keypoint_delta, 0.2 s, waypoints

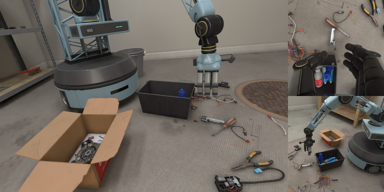R 282 325 656, 8 100 -3, -42 1 -91, 52, tips 0 -38 176, 30 36 178, 0 37 178, -30 37 178. Camera 532, -4 45 89, 100 9 0

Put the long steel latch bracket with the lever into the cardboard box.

R524552508500501498497500500t500500500i500501500m500500500r500500500
